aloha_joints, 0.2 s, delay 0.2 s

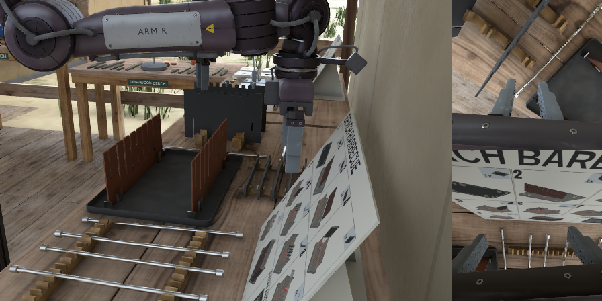R joints 31 -5 -3 67 -18 -98 23, 596 -143 219, 0 0 -100, 0 -100 0, 110. L joints 85 81 -117 94 -58 -2 -52, 375 477 194, 0 -1 -100, 44 -90 1, 30. Torso joints 945. Base. Camera 540 -804 457, -7 94 -34, 100 8 2
[1.483, 1.419, -2.042, 1.638, -1.012, -0.040, -0.903, 0.27, 0.535, -0.084, -0.056, 1.172, -0.308, -1.716, 0.396, 1.00, 0.945, 0.000, 0.000, 0.000]

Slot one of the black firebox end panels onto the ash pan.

[1.532, 1.299, -2.105, 1.252, -1.012, 0.161, -1.428, 0.27, 0.535, -0.083, -0.056, 1.170, -0.308, -1.714, 0.396, 1.00, 0.946, 0.000, 0.000, 0.000]
